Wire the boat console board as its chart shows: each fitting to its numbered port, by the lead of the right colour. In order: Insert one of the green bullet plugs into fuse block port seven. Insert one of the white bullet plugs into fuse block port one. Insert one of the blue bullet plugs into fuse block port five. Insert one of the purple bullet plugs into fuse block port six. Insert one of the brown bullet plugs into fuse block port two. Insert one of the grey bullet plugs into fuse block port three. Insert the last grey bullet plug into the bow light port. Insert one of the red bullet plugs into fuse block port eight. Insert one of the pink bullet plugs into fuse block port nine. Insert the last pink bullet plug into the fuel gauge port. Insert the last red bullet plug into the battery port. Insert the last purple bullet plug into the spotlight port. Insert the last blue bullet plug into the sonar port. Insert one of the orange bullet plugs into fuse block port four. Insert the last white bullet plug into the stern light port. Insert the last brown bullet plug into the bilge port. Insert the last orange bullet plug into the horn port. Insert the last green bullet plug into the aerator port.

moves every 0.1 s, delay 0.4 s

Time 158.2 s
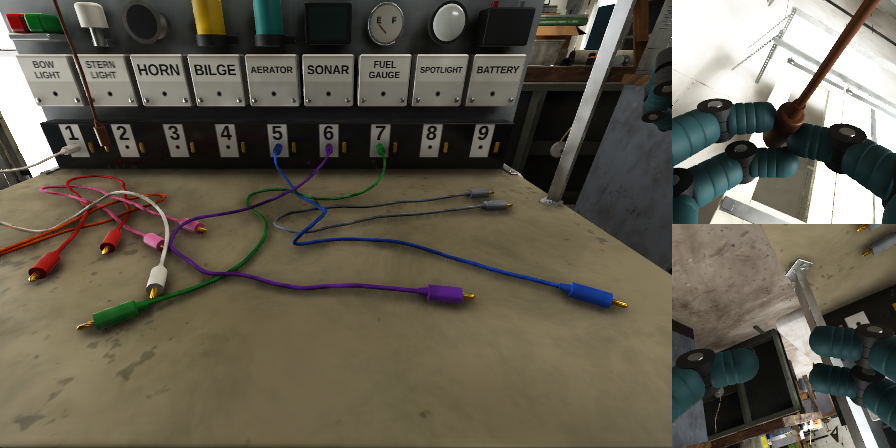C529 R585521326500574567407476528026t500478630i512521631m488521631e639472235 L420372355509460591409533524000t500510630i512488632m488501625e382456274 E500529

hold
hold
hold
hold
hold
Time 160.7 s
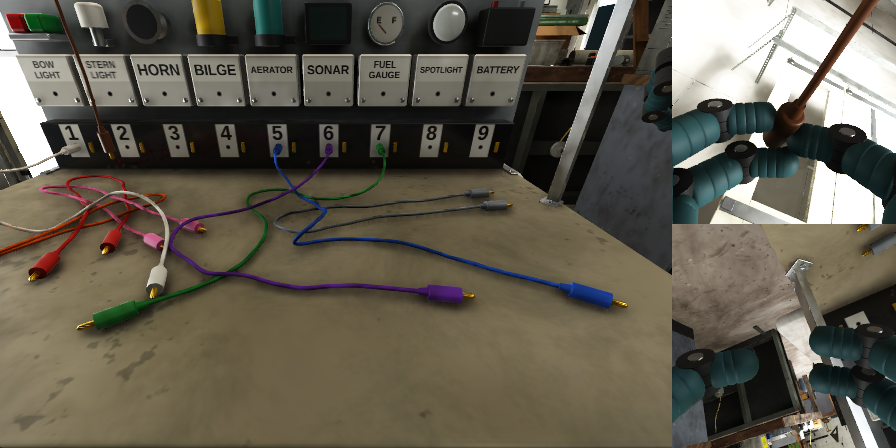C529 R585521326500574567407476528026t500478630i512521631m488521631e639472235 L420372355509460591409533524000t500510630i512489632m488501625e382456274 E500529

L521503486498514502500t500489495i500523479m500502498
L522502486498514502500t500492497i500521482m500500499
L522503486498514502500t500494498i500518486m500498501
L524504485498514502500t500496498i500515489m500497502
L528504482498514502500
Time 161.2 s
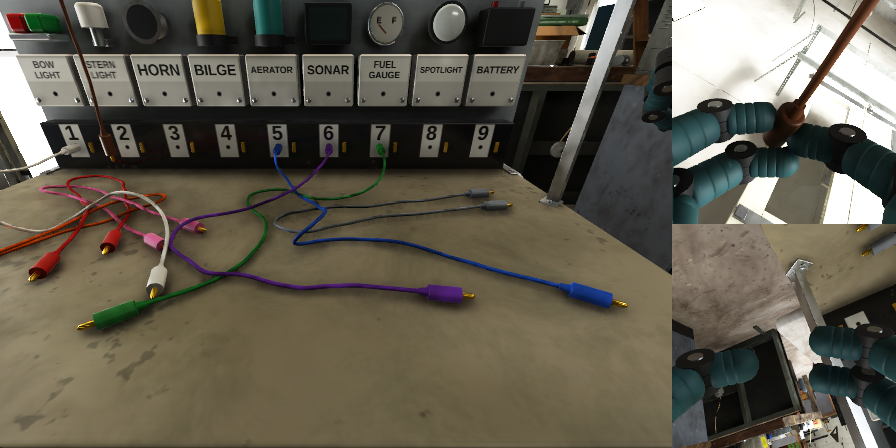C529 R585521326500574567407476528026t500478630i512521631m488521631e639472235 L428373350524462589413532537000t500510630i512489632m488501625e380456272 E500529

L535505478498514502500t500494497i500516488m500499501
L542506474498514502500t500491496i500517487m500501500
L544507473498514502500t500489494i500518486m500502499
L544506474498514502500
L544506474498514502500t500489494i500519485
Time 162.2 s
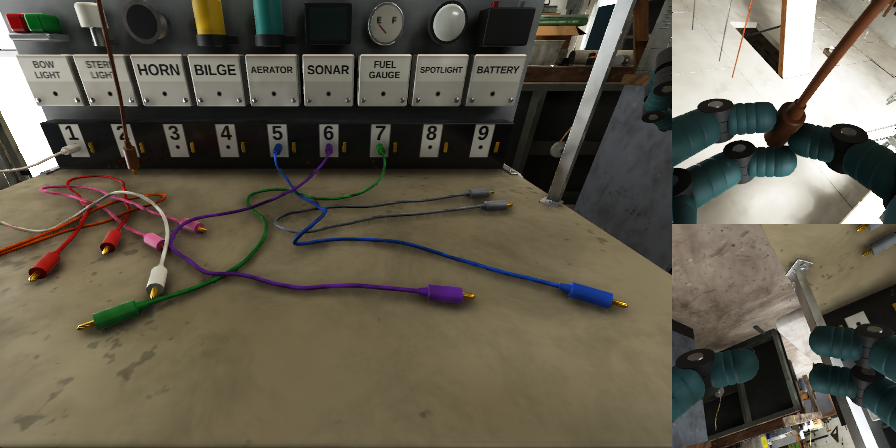C529 R585521326500574567407476528026t500478630i512521631m488521631e639472235 L466379326568471567440531574000t500511630i512489632m488500626e382455274 E500529

L538506477498514502500t500490495i500518486m500503499
L532504481498514502500
L526503485499514502500i500519486
L523503487499514502500t500492496i500518487m500499500
L522503487498514501500t500495498i500515490m500497502
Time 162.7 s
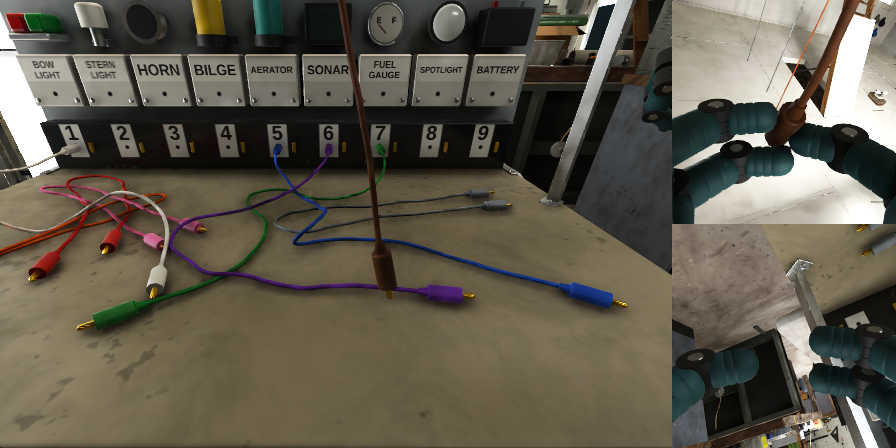C529 R585521326500574567407476528026t500478630i512521631m488521631e638472235 L490383311584477549459532586000t500511631i512489632m488498626e391453282 E500529

L522503487498514502500
L522503488498514502500t500494497i500516488m500499501
L519504490498512502500t500491496i500517487m500501500
L505509497499507503500t500490495i500518486m500502499
L488515505499502504500
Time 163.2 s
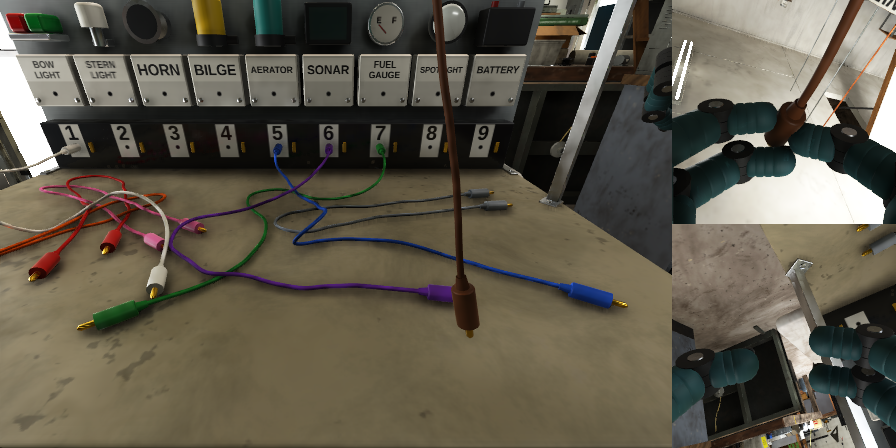C529 R585521326500574567407476528026t500478630i512521631m488521631e639472235 L504385303595481526482534592000t500511631i512489632m488499626e401454289 E500529

L473522512499498505500
L466527515499497507500i500519486
L464531516498497509500t500492496i500517487m500499500
L463534517498497510500t500490495i500519486m500501500e471518483
L464535516498497510500t500488494i500520485m500502499
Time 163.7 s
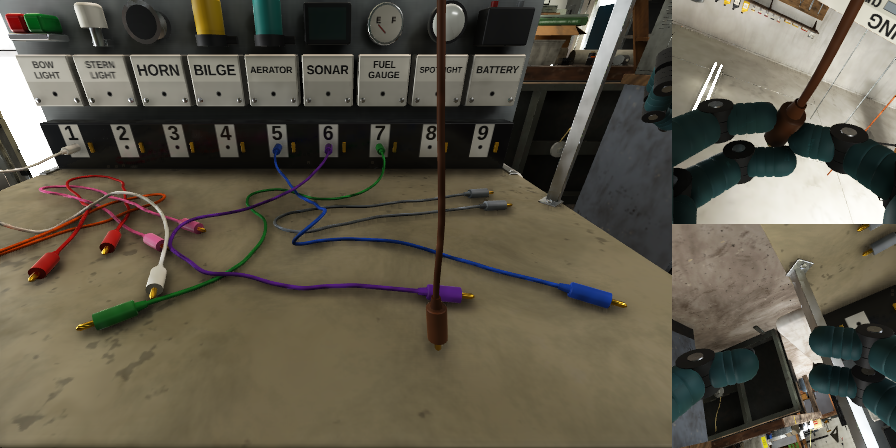C529 R585521326500574567407475528026t500478630i512521631m488521631e638472235 L508389300598486513493535593000t500511631i512489632m488499626e407457292 E500529

L464536515498496510500t500486492i500521483m500504498
L465538514498496510500t500485491i500522482m500504497
L466539512498496511500
L467540510497496511500
L469540509497495511500
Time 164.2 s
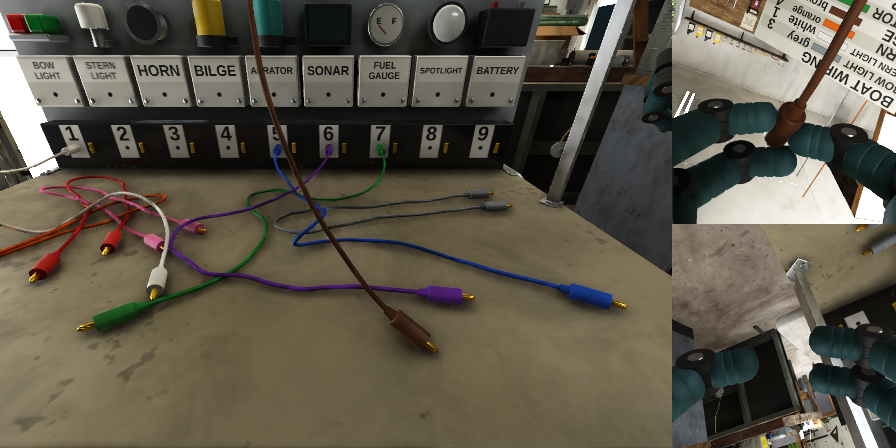C529 R585521326500574567407475527026t500478630i512521631m488521631e639472235 L487408310598504519481536591000t500511630i512489632m488500626e393468284 E500529

L470541509497495512500e479508476
L470541508496496512500
L470542507496496511500t500487493i500522483
L471543507496496511500t500487492i500522482m500503498
L471542508496495511500t500487493i500522483
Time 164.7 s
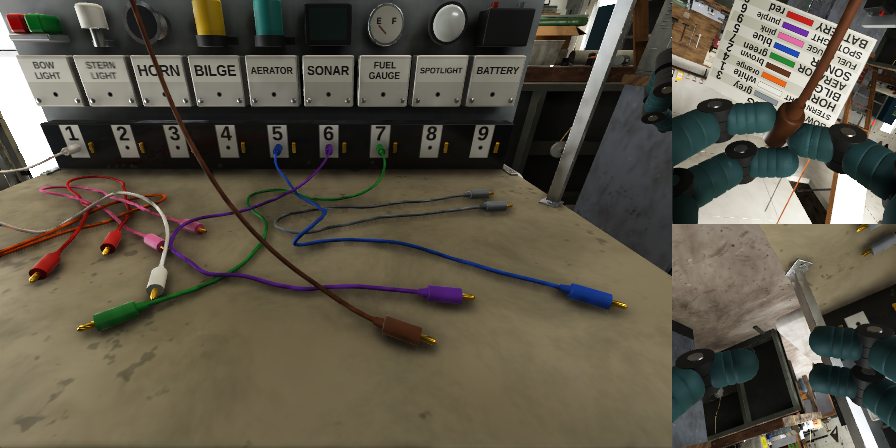C529 R585521326500574567407475527026t500478630i512521631m488521631e639472235 L469431316593524527466535587000t500510630i512489632m488501625e381476273 E500529

L471541508496495511500t500487492i500522482
L472542510496496511500t500486492
L472542512496495511500t500487492m500502498e491501483
L472540514495492510500m500503498
L473539515496489509500t500489494i500521483m500502499
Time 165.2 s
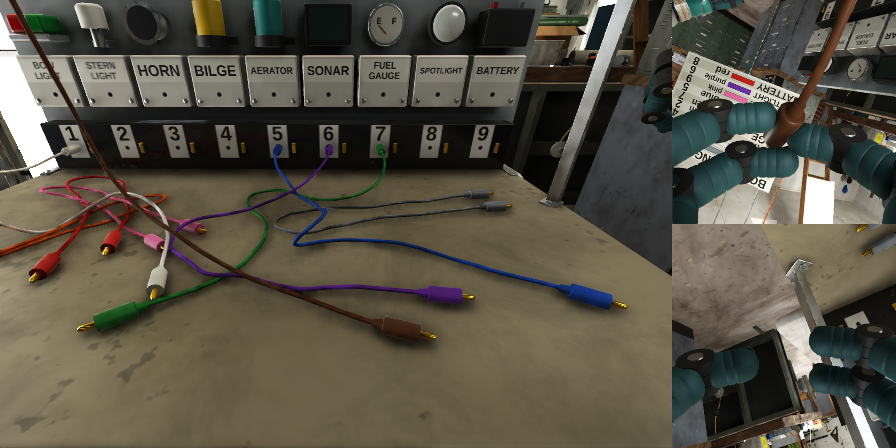C529 R585521326500574567407475527026t500478630i512521631m488521631e639472235 L452454320584544532452533581000t500510630i512489632m488501626e372481261 E500529

L476537515496486508500m500501499
L478533516496484507500t500492496i500519485m500499500
L480530517496483506500t500494498i500517487m500498501
L481530518496482505500i500516488m500497501
L481529519496482504500t500492496i500518487m500499500
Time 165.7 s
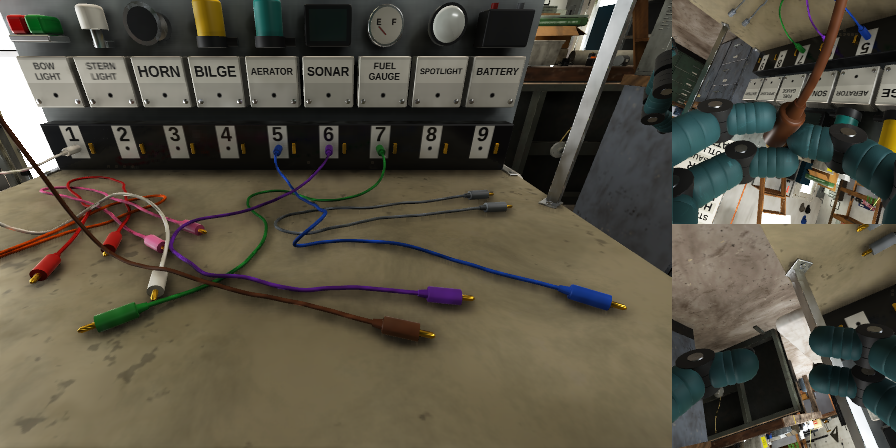C529 R585521326500574567407476527026t500478630i512521631m488521631e638472235 L437477327569561539435529571000t500510630i512489632m488500626e367484252 E500529

L481529519496483504500t500490495i500519486m500501500
L481528520496483504500
L481529521495483504500t500488494i500520485m500503499
L482529521495483504500t500489494m500502499
L482529521495482504500t500488493i500521484m500502498
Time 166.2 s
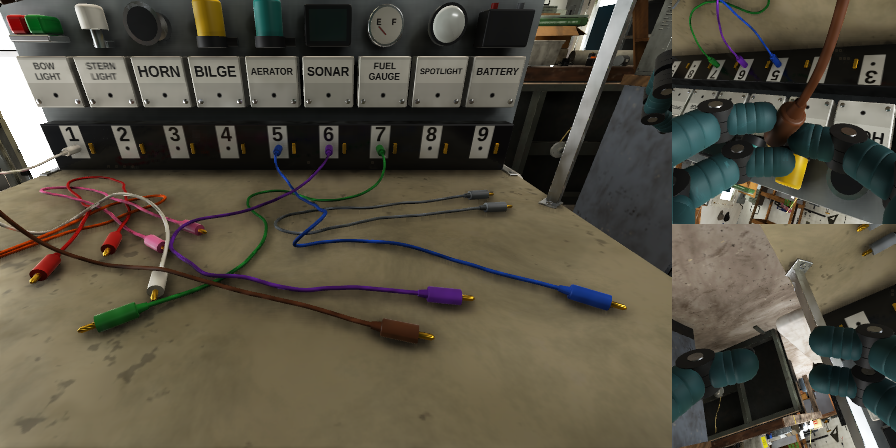C529 R585521326500574567407476528026t500478630i512521631m488521631e638472235 L426493337549570553414526544000t500511631i512489632m488499626e365483247 E500529

L482529521495482503500t500486492i500522483m500503498
L482529521495483502500t500485491i500522482m500504497
L483530522494483502500
L484531523494483502500t500486491
L486533525495484502500
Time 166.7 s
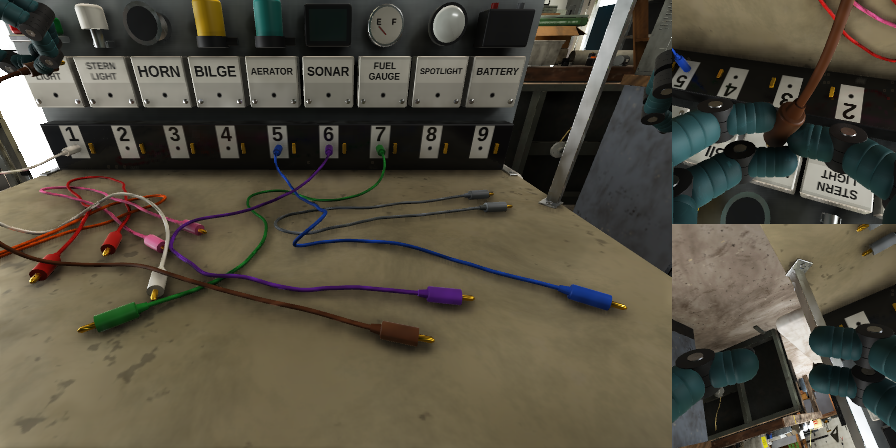C529 R585521326500574567407476528026t500478630i512521631m488521631e638472235 L415509349525578558403523512000t500510630i512489632m488500626e367485251 E500529

L488536527496486501500
L493535527498490501500
L497532527500493501500
L499527526501495500500
L500521526501496500500
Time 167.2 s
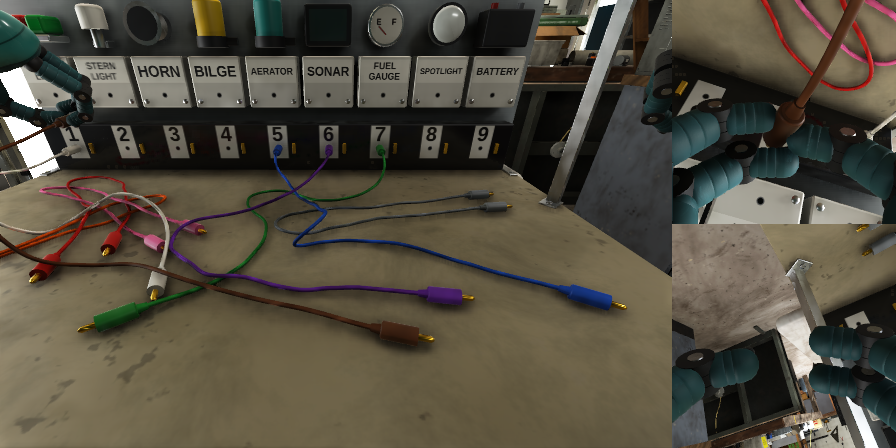C529 R585521326500574567407476528026t500478630i512521631m488521631e638472235 L406527362506584554404520480000t500510630i512488632m488501625e375492261 E500529

L500514524
L501507520
L500502511
L500500503t500488493m500502498
L500500500500499500500t500491496i500520485m500499500
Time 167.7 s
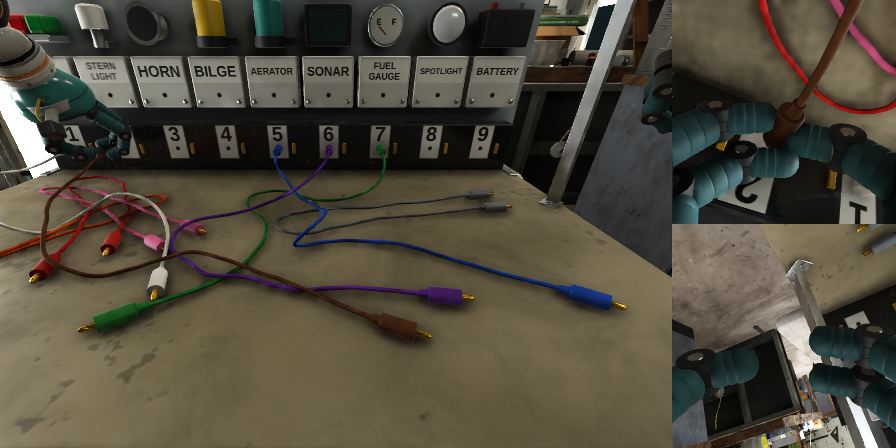C529 R585521326500574567407476528026t500478630i512521631m488521631e639472235 L404541376500584553407519469000t500510630i512488632m488501625e386499272 E500529

Lt500495498i500516488m500497502
Lt500496498i500515489m500497502
L500500501501500500500
L499501504506502500500t500493497i500517488m500499501
L498503507511503500500t500490495i500518486m500501500
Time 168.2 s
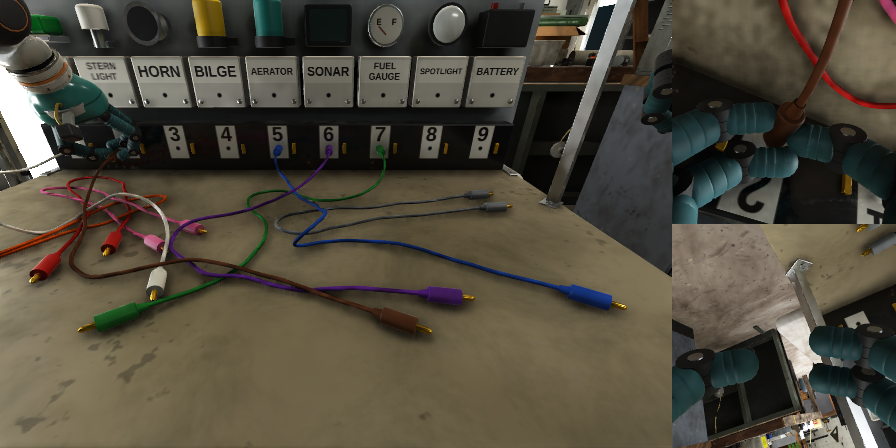C529 R585521326500574567407476528026t500478630i512521631m488521631e639472235 L404542380499584554407519468000t500510630i512489632m488500626e391499276 E500529

L498502507508502500500
L499500506i500519486
L501499505
L501500504
L500498503
